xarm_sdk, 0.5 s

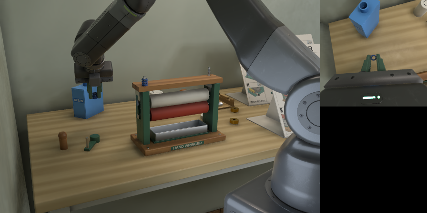R 736 97 947, 46 -21 -86, -42 -91 0, 16. Base. Camera -160 549 1230, 74 -60 -32, -63 -78 0
arm.set_servo_cartesian([735.5, 97.0, 947.4, -179.9, -30.1, -25.0])
arm.set_gripper_position(123)
base.move(0.0, 0.0, 0.0)

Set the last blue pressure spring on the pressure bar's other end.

arm.set_servo_cartesian([639.0, 36.3, 995.4, -180.5, -29.9, -31.4])
arm.set_gripper_position(0)
